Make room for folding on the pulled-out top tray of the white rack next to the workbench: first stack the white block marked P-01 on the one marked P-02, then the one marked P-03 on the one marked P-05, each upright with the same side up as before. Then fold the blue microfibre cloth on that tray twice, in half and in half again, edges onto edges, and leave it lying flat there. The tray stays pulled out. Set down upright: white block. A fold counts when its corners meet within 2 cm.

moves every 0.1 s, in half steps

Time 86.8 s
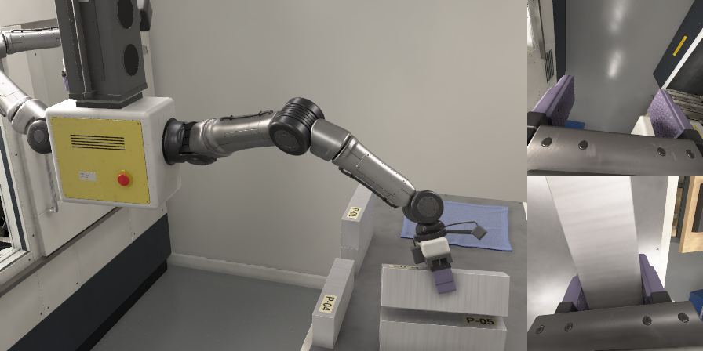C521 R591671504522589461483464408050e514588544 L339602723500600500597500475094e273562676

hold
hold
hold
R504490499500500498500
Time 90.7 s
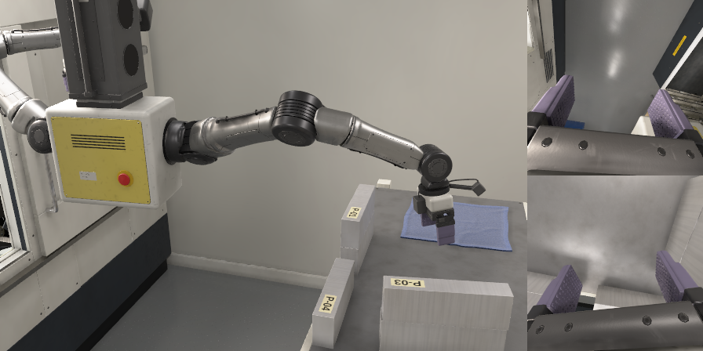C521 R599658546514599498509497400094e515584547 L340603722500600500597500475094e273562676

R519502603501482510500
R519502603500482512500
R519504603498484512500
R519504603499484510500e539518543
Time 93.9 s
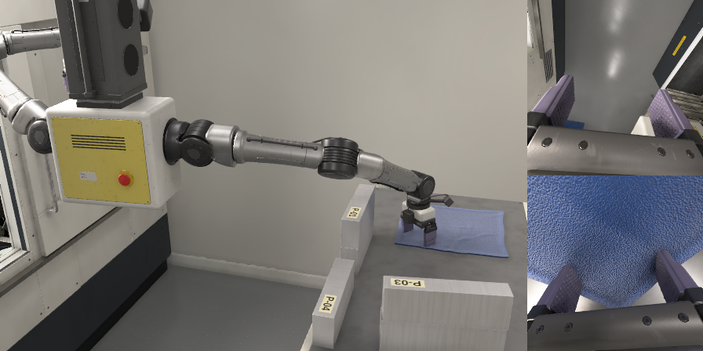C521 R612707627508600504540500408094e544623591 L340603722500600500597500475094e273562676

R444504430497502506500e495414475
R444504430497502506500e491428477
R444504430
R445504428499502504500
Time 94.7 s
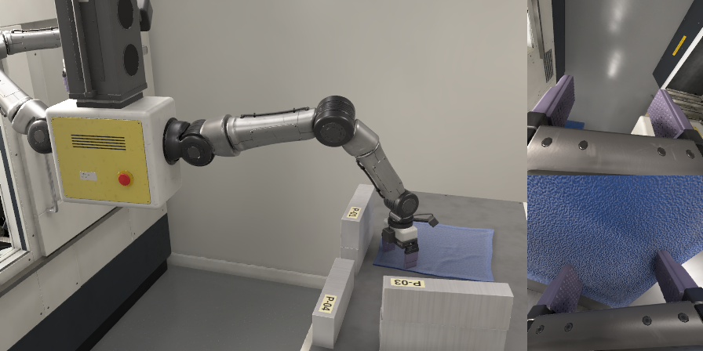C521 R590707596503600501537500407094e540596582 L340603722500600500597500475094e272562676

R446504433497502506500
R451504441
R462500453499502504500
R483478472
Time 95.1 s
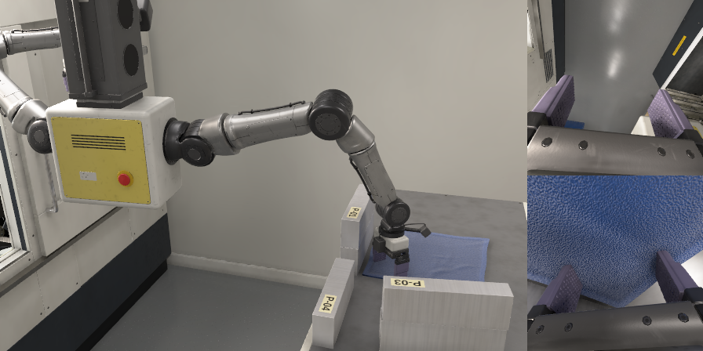C521 R580707583500600500535500406094e537591578 L340603722500600500597500475094e272562676

R507456491500502502490
R526450519500514500460
R532460546500526500460
R532476565500534500460
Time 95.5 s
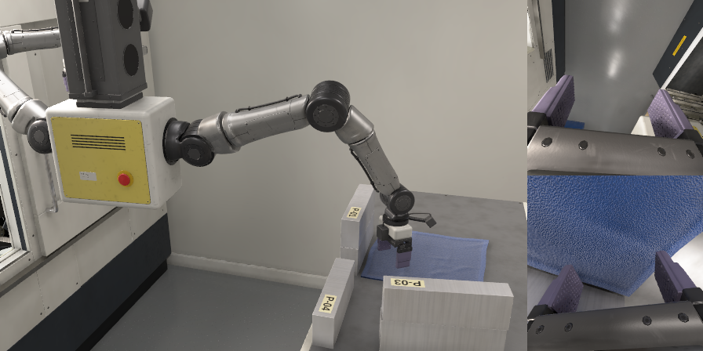C521 R584698587500600500526500403087e536586579 L340603722500600500597500475094e273562676

R533486571500536500460
R531492573500536500460
R531492573500538500460
R533492573500538500468
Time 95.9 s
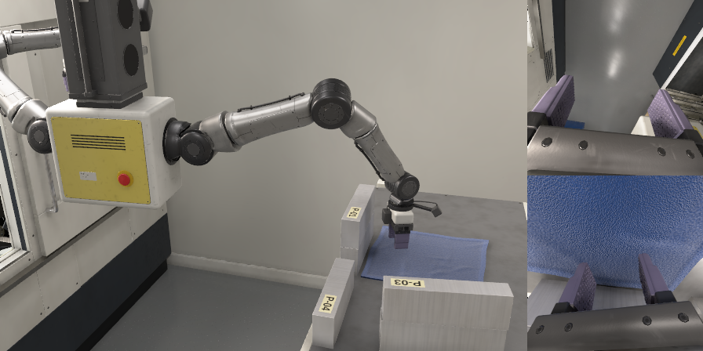C521 R591695603500600500498500400051e539587588 L340603722500600500597500475094e273562676

R533492573500536500500
R534492581500536500500e515528528
R535494589500534500500e515536528
R533498591500524500500e516544532
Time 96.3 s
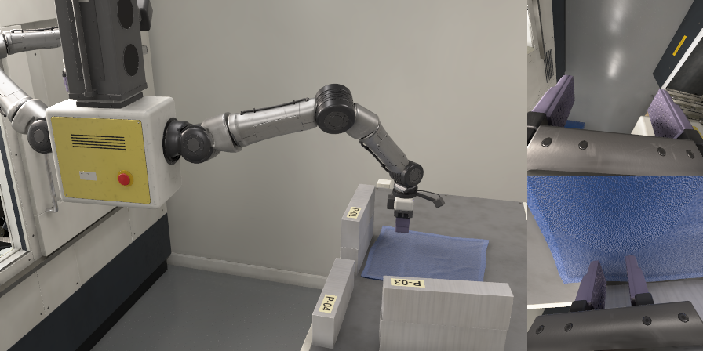C521 R598693621500600500471499404028e542593596 L340603722500600500597500475094e273562676

R529502592502514500500e514548532
R524502584502506498500
R519502569
R513502544
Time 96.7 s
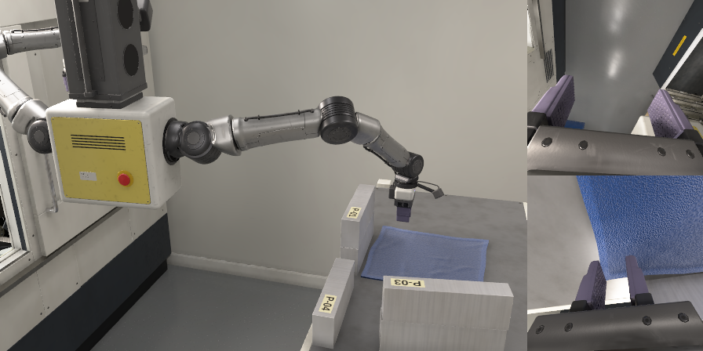C521 R603694638500600500464500407028e545603603 L340603722500600500597500475094e273562676

R506500519
hold
R500500502
R500502502500502500503
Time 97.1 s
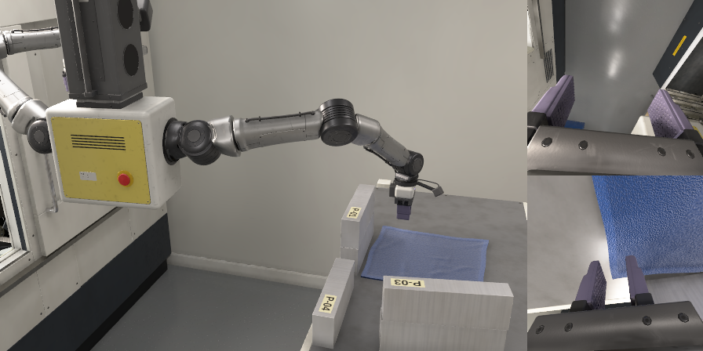C521 R604694640500600500465500406028e545604604 L340603722500600500597500475094e273562676

R497516496
R493536491500504500500
R491548489500506500500
R493546493
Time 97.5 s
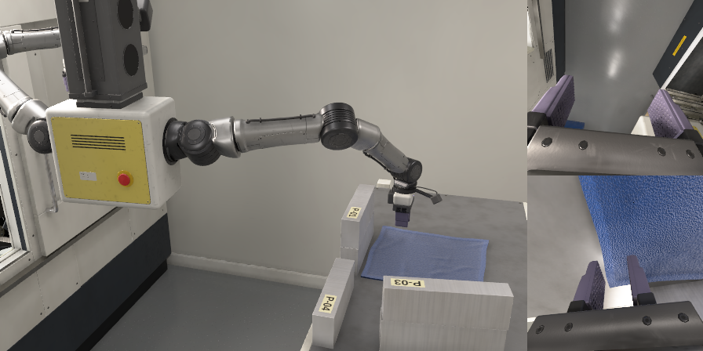C521 R603701639500600500462500408031e545608604 L340603722500600500597500475094e273562676

R496538498
R500532500
R502520500
R500506500502500500497
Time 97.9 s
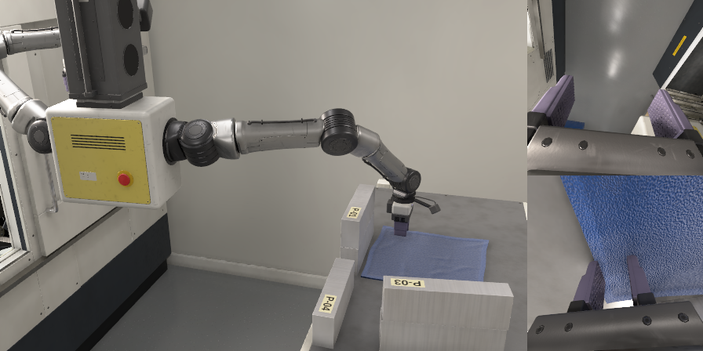C521 R602707639500600500461500408031e546612606 L340603722500600500597500475094e273562676

R498504500
R498504500500500500490
R498504500500500500490
R498504500500500500490
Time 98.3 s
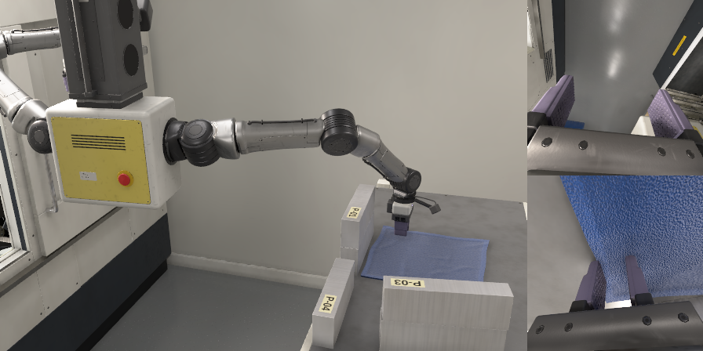C521 R603707639500600500461500408023e546612606 L340603722500600500597500475094e273562676

R498504500500500500490
R498504500500500500490
R498504500500500500490
R498504500500500500492
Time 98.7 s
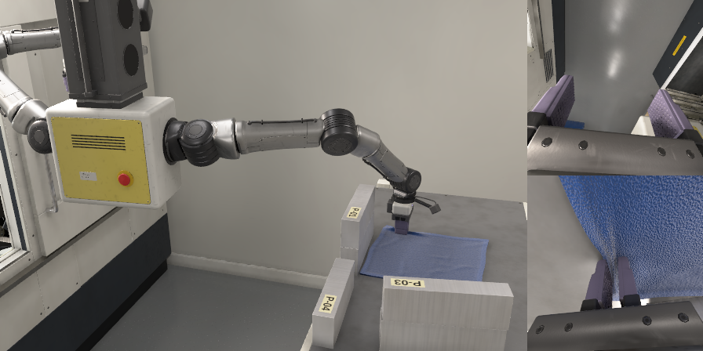C521 R603707639500600500461500408011e546612606 L340603722500600500597500475094e273562676

R498504500500500500494
R498504500500500500494
R498504500500500500494
hold
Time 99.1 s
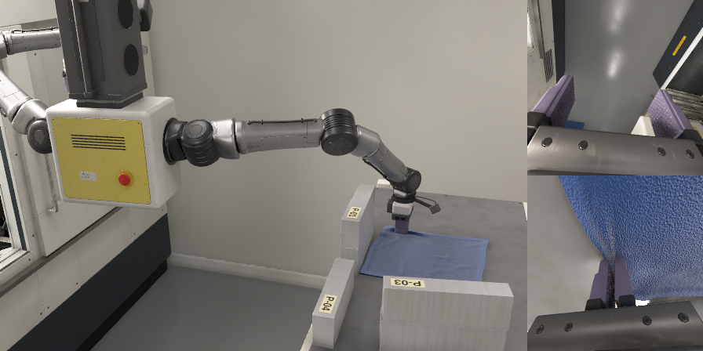C521 R603707639500600500461500408005e546612606 L340603722500600500597500475094e273562676

hold
hold
R496504498500498500490
hold
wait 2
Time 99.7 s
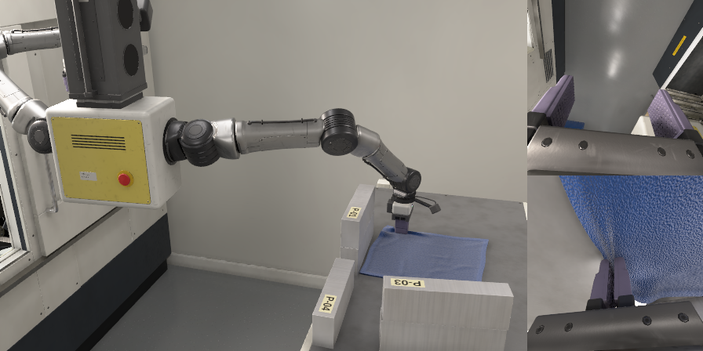C521 R603707639500600500461500408004e546612606 L340603722500600500597500475094e273562676

R497490496
R493470489500500502500e496472483
R490454485e492448485
R487442478502500502500e492436485
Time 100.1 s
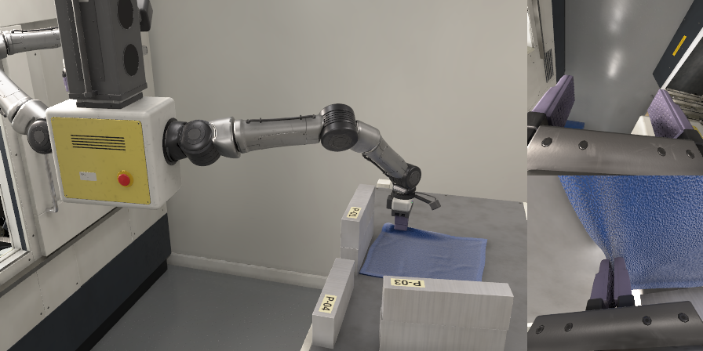C521 R601701637500600500461500408004e545606604 L340603722500600500597500475094e273562676

R484440470501500504500
R479444459501500506500
R477452457501500506500
R481462461
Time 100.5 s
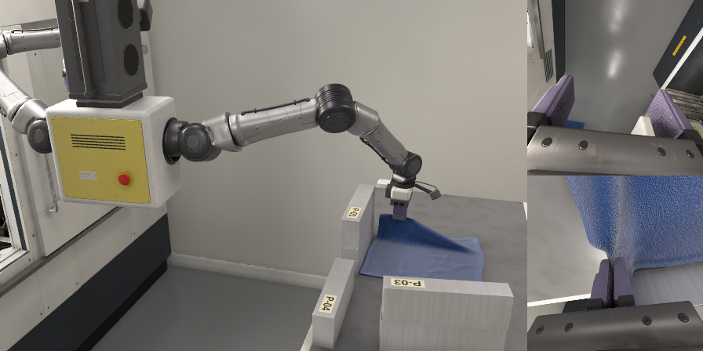C521 R597689629497600502461501408004e542592599 L340603722500600500597500475094e272562676

R485476472499500504500
R494490487
R498498498
hold
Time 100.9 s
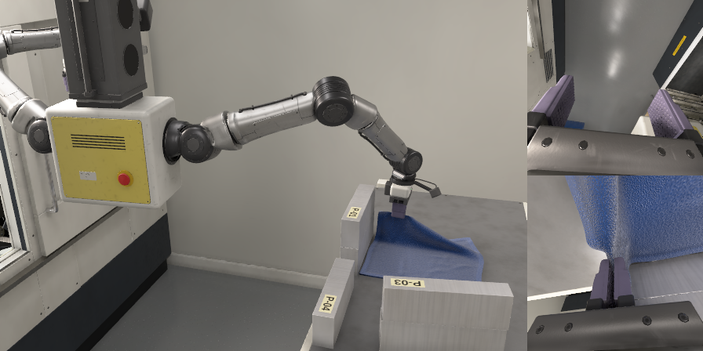C521 R595686625495600502461500408004e541588597 L340603722500600500597500475094e272562676

hold
hold
R487492476502500502500
R474484452503500504500
R466482437503500506500
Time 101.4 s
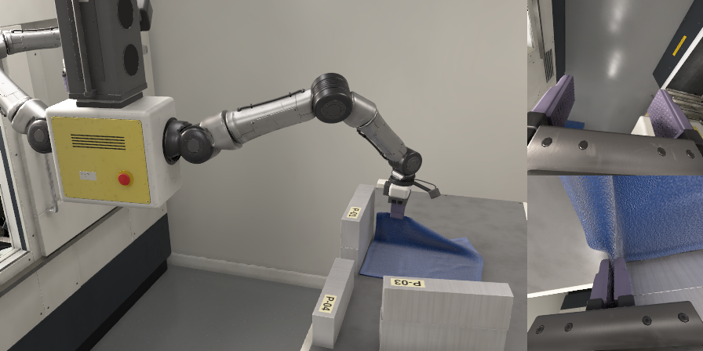C521 R593684620493600503461500408004e539584594 L340603722500600500597500475094e272562676

R462486431503500508500
R461494426503500508500
R459504426503500506500
R461516428501500506500
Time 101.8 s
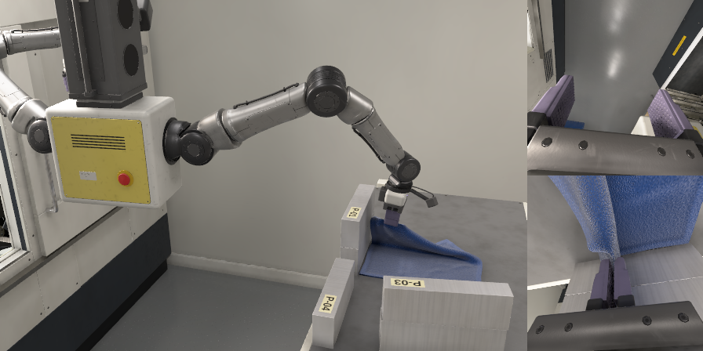C521 R584683604488599506461501408004e535578586 L340603722500600500597500475094e272562676

R462528431
R467540441500500502500
R472546450
R481548463
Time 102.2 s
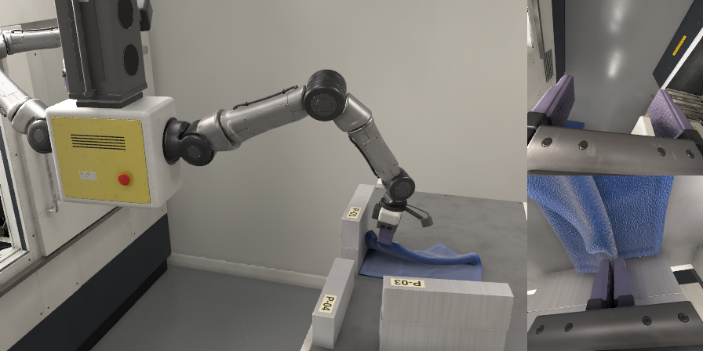C521 R577691591486599506461500408004e534581581 L340603722500600500597500475094e272562676

R487548474
R490546483
R492540487500500500530
R497524492
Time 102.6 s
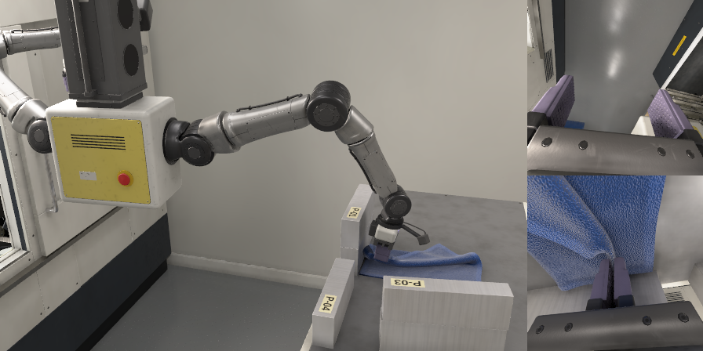C521 R575701586486599506461500408004e536587579 L340603722500600500597500475094e272562676

R500508498
hold
hold
hold
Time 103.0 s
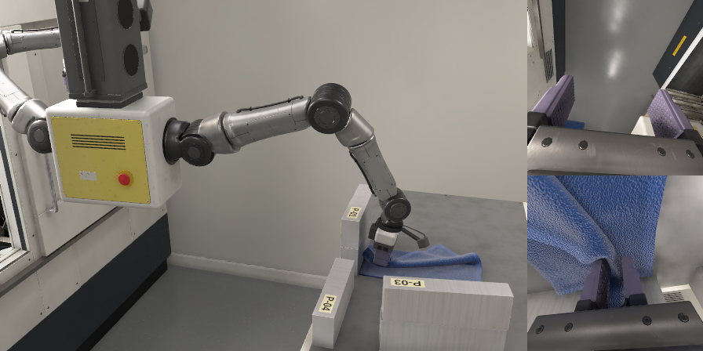C521 R575702586486599506461500408025e537588579 L340603722500600500597500475094e272562676

hold
hold
R500496498
R502476498
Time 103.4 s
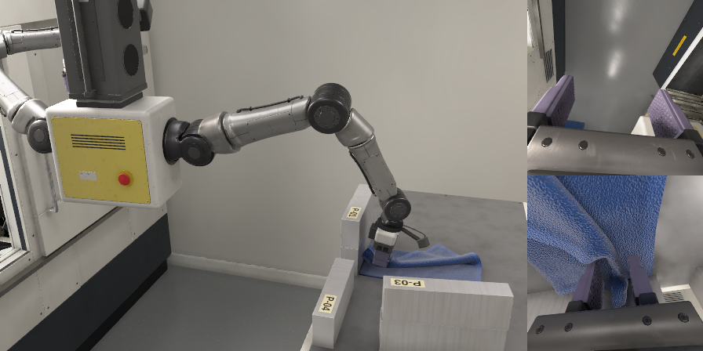C521 R575702586486599506461500408034e536588579 L340603722500600500597500475094e272562676

R508454499500500500506
R524446503499498496500
R541452511497496492500
R566470523496492485500
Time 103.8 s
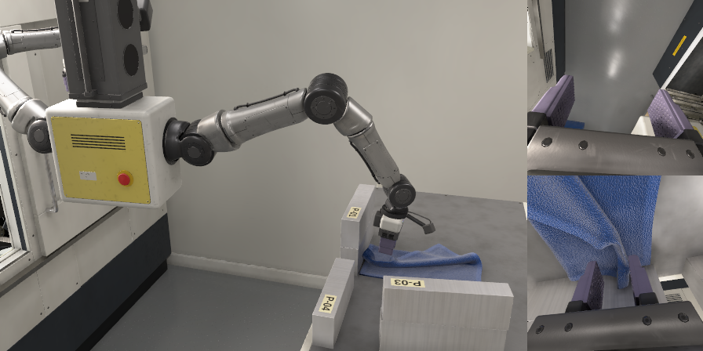C521 R580691587489599505463500407038e534581580 L340603722500600500597500475094e272562676

R585490531494488481500
R594502536493488477500
R598504537493488477500
R598504535493488477500
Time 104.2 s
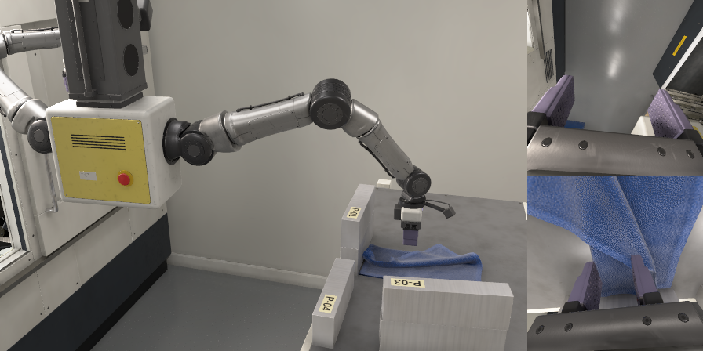C521 R600690595505600500471501404040e538588586 L340603722500600500597500475094e273562676

R596506535493488475500
R596504536493488475500
R594504536493488477500
R579504530494490481500
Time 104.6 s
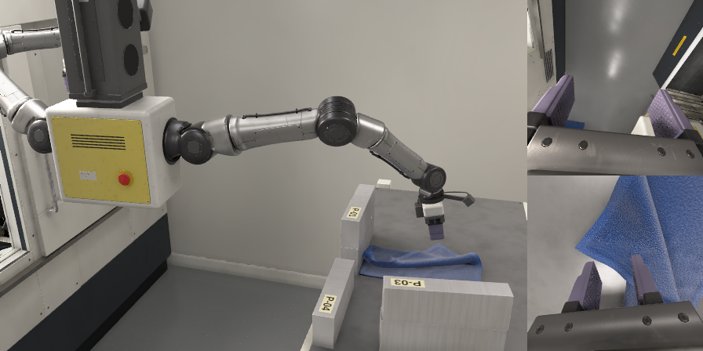C521 R621691603522597496480500402040e543602591 L340603722500600500597500475094e273562676

R558504521496492485500
R533502510
hold
R502500500500500498500
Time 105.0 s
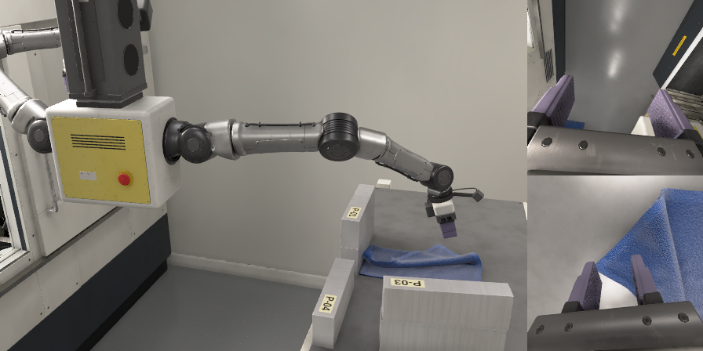C521 R628691606528596495484500401040e544610591 L340603722500600500597500475094e273562676

hold
hold
R500524512502500502500
R501548524501498506500
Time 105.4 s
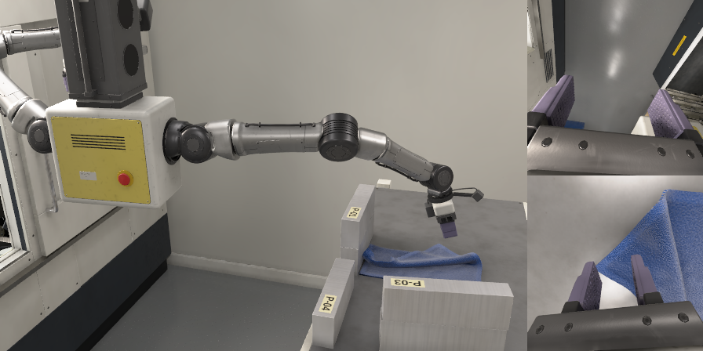C521 R629693607528596496484500401040e544613591 L340603722500600500597500475094e272562676

R499560520501498508500
R501554510
R501546506
R499534504500500500460
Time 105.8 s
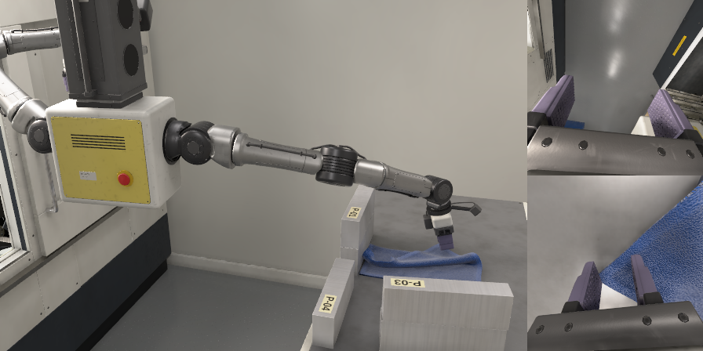C521 R628705610524597496485500401040e543632591 L340603722500600500597500475094e272562676

R500518502
hold
hold
hold
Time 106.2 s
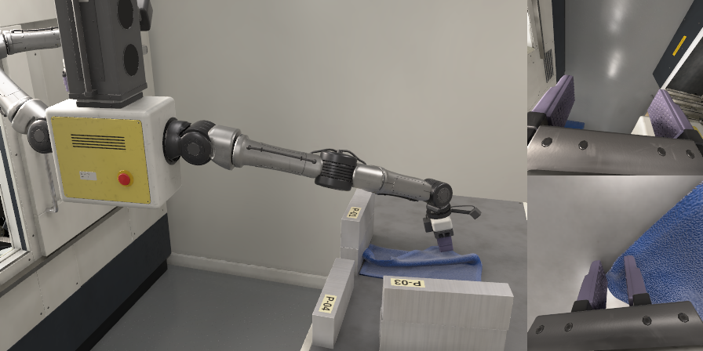C521 R629706610524597496484500401020e543634592 L340603722500600500597500475094e272562676

hold
hold
hold
R498500498
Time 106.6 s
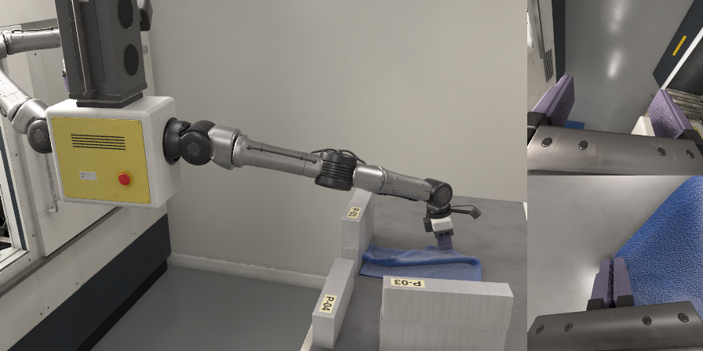C521 R629706610524597496484500401003e543634592 L340603722500600500597500475094e272562676

R499476490498498500500
R501450480498496500500
R504432468496492498500
R501432460494488497500e507388509 Le502500500
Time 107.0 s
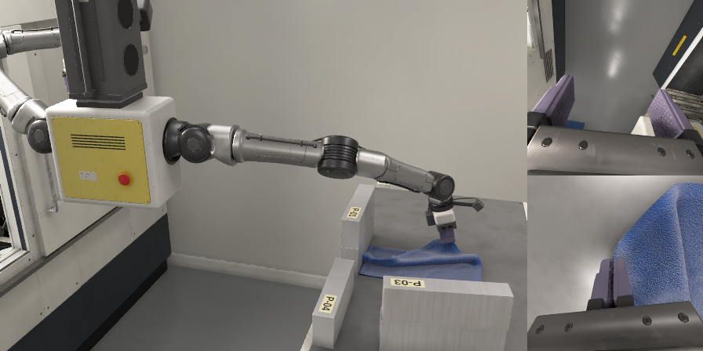C521 R629697606526597496488499401003e544620590 L340603722500600500597500475094e272562676

R503438446492484497500
R503446428492482497500
R504460418491480495500
R501478415491480495500
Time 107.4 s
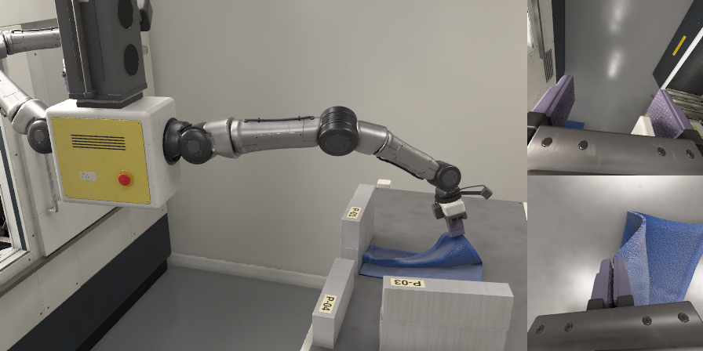C521 R630686592530595494501493400003e543605590 L340603722500600500597500475094e273562676

R501492413491480495500
R503506414489478495500
R502526418489478495500
R503540426491480495500
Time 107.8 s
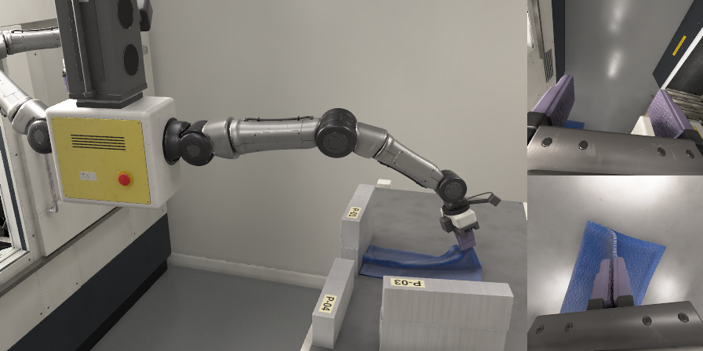C521 R631687573535593492516486402003e542607585 L340603722500600500597500475094e273562676

R503548444492486497500
R501550462494490497500
R499550474496492498500
R500544482
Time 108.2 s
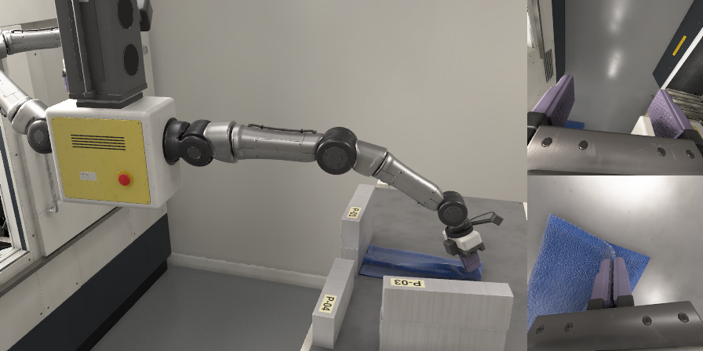C521 R631698564538592492524482405003e543619584 L340603722500600500597500475094e273562676

R501528490498498500500
hold
hold
hold
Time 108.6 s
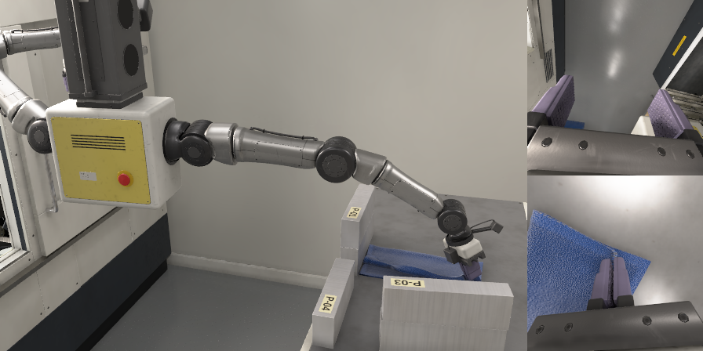C521 R632701563538592492525481405003e542623584 L340603722500600500597500475094e273562676

hold
hold
R500500500500500500537
hold
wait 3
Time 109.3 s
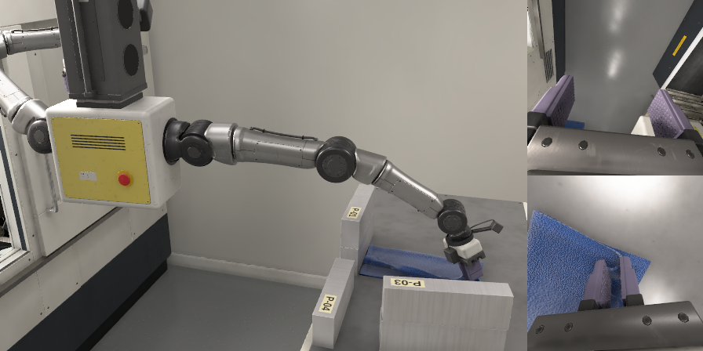C521 R632701563538592492525481405020e542623584 L340603722500600500597500475094e273562676

hold
hold
hold
R500498500
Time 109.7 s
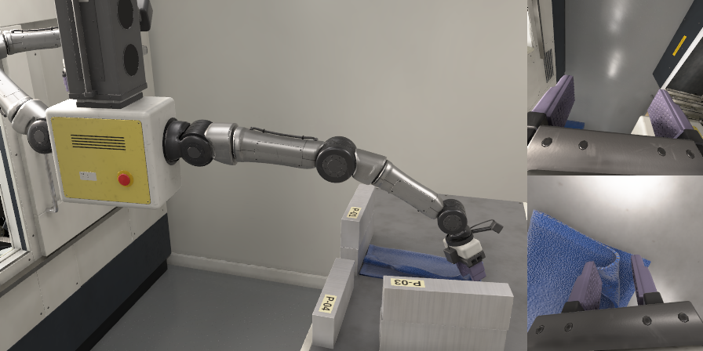C521 R631701563538592492525481405040e542623584 L340603722500600500597500475094e273562676

R494480501
R487458504500498500540
R476448515499488506540
R462454529496474512540
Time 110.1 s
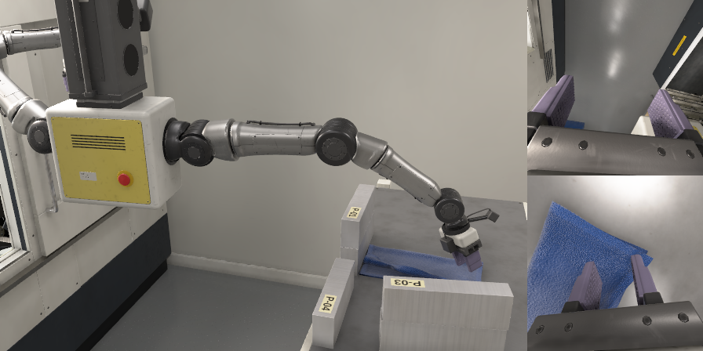C521 R627693565536593493531481407040e542611583 L340603722500600500597500475094e273562676

R454472541496460518540
R451490548495452524540
R447504552494448528540
R449506552494446528538
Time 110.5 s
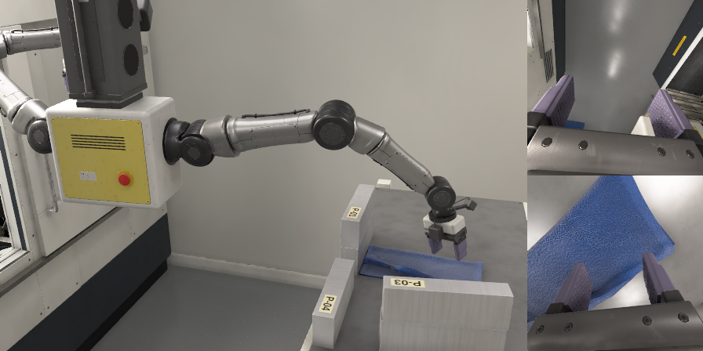C521 R616690575521598499565486425069e540599581 L340603722500600500597500475094e273562676

R449506552496446528500
R449508552497446526500
R456506543495454522500
R468504532496464518500
